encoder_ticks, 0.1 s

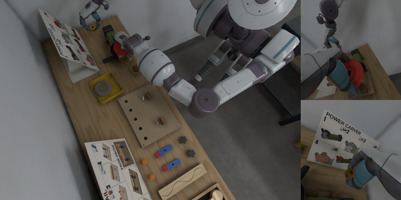R joints 43 125 -32 106 -88 34 -135, 587 -719 1038, 2 -1 -100, 86 -50 2, 32, tips 22 32 153, 33 84 154, 9 84 154. L joints 122 -7 -86 86 91 -43 1, 534 -486 1003, -4 -23 -97, 3 97 -23, 108, tips 21 6 153, 30 -123 155, 5 -122 155. Torso joints 359. Base. Camera 925 154 1868, -28 -27 -92, -72 69 1
2541,3473,1682,3254,1046,2433,517,32,22,32,153,33,84,154,9,84,154,3439,1970,1066,3028,3081,1557,2059,108,21,6,153,30,-123,155,5,-122,155,359,0,0,2048

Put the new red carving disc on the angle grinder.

2541,3473,1681,3255,1045,2432,518,17,24,59,145,31,72,151,9,69,148,3415,1934,1074,2955,3191,1566,1878,93,22,-12,156,30,-112,157,6,-117,155,360,0,0,2048
